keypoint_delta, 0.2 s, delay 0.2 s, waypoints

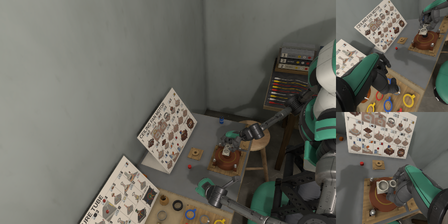R 169 1115 819, -26 95 -15, -58 -2 82, 8, tips 17 30 107, 18 62 108, 6 45 62, -10 42 56, -22 42 51. L 53 1048 538, 16 98 9, 52 -1 -86, 22, tips 16 -22 107, 17 -72 107, 6 -44 74, -10 -40 66, -22 -39 60. Base. Camera 1235, -9 70 71, 99 13 0

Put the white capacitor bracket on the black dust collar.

R500525500495500507505500493t501506497i502492496m500499501r500499501l501500500 L500499501502500495497501503t500500500i500500501m500500500r500500499l500500500 B500500500
